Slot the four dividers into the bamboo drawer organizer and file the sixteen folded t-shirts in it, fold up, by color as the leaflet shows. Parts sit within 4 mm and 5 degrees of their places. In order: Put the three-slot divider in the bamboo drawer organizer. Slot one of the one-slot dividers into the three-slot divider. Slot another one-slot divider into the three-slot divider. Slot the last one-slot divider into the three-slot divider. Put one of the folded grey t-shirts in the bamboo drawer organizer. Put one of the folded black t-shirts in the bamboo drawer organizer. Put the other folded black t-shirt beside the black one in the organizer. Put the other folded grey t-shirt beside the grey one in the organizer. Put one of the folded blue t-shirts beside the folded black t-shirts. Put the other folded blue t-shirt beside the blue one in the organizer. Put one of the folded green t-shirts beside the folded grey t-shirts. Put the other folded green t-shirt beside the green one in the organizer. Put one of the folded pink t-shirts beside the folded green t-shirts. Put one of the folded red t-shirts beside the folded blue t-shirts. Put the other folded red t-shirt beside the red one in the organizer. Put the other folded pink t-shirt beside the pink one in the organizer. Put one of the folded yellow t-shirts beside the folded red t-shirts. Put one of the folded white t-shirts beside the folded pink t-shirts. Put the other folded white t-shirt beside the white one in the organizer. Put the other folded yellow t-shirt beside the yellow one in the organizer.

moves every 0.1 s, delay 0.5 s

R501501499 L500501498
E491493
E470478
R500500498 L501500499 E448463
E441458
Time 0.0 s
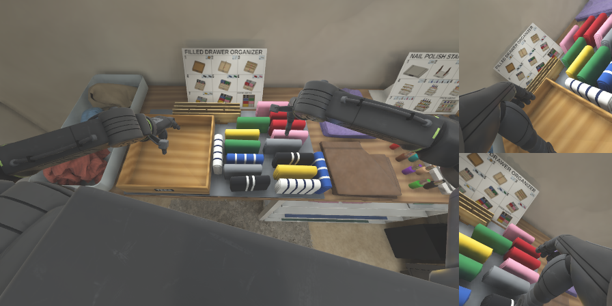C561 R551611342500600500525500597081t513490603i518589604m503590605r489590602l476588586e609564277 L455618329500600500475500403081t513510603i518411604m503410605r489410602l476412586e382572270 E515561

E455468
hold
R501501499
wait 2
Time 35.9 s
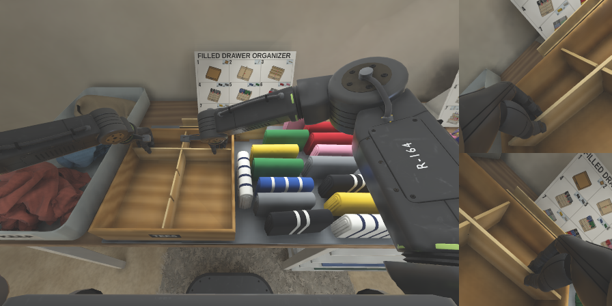C550 R490617350500600493501507600003t512528606i518543606m504545605r489544603l477543592e557542311 L432617351501600494499494400003t511471605i518455606m503454605r489455602l476456593e384555274 E500550

Ri500505499l500507500 Li500497500l501494499
Rt501501500
Rr501500500l500502500
Rt500501500i500499500
hold
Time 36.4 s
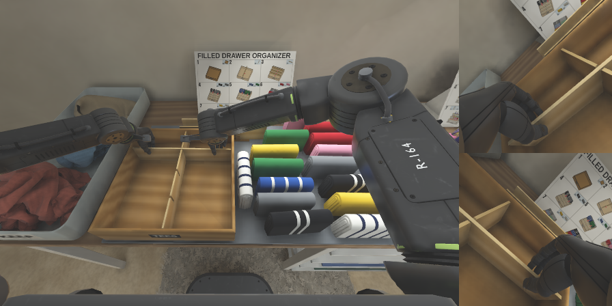C550 R490617350500600493501507600019t512523605i518555606m504553605r489553602l477553592e557542311 L432617351500600494499494400018t512476605i518446605m503446605r489446602l476446592e384555274 E500550

R501500499 L501499499t500499500
R501494499 L501493499
R501486499 L501485499
R501475499e503482497 L501476499
R502468500e504479496 L502469500
R507465506e508478495 L507466505
R514468513501500500500 L514467513
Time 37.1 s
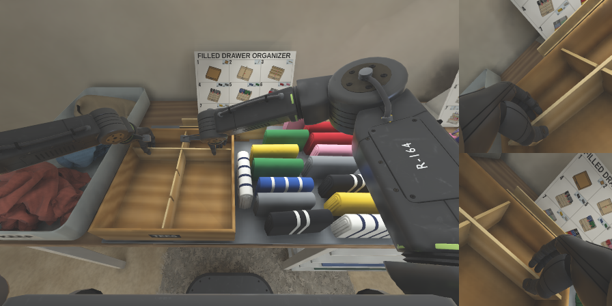C550 R490617350500600493501507600018t512524605i518555606m504555605r490555602l477557592e557542311 L432617351500600494499494400019t513477605i518445606m503445605r489445602l477443591e384555274 E500550

R524479526 L525478525501500500500
R534490536502500500500 L533489535502500500500
R539498543 L539498542
R541501544502500500500 L541500544503500501500
R540501543503500500500e515507499 L541501544
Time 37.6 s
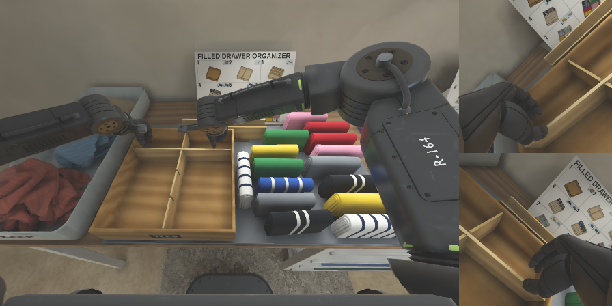C550 R490607351500600493501507600018t512524605i518554606m504555605r490555602l477557592e559535310 L433607352500600494499494400018t513476605i518445605m503445605r489445602l477443591e384552274 E500550

R541500543e512507499 L541500543503499500500e545499539
R540500543503500500500e509509500 L541501543503499500500e549499535
R540503542503500500500e506512501 L540502542504499500500e550501533
R535512537 L535512537
R529521530502500500500 L528521530503500500500
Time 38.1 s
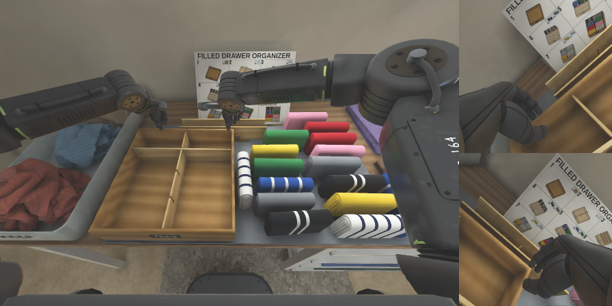C550 R504601367500600495500505600018t512524605i518554606m504555605r490555602l477557592e567536309 L446601367500600495499495400018t513476605i518445605m503445605r489445602l477443591e395550289 E500550

R517525518502500500500 L518526519
R508523508 L508523509
R501515501 L502516501
R500507499
hold
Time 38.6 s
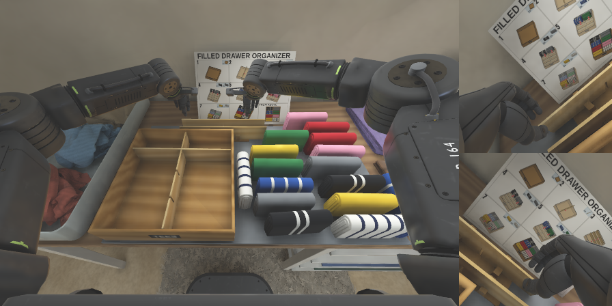C550 R521602386500600498500502600018t512524605i518554606m504555605r490555602l477557592e571541309 L463602387500600498500498400018t513476605i518445605m503445605r489445602l477443591e416551304 E500550

hold
hold
hold
hold
L499500498
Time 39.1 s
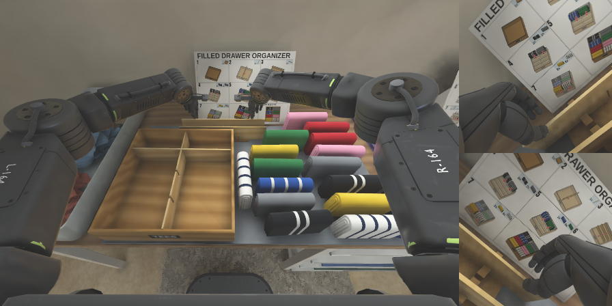C550 R525610391500600500500500600018t512524605i518554606m504555605r490555602l477557592e571547310 L468610392500600500500500400018t513476605i518445605m503445605r489445602l477443591e423556307 E500550

hold
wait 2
R500505498t500503500i500497500m500497500r500497500l500498500 L500506499t500498500i500503500m500502501r501503500l500502500
R500510498t501505499i500496499m500498499l500497500 L500511499t500496499i500502499m501500500l500503500
R500515498t500502500i500498500m500498500l500498500 L500515499t501491498i500505499m501501500
R501516499l500499500 L501516499t500499500i500501500m500501500
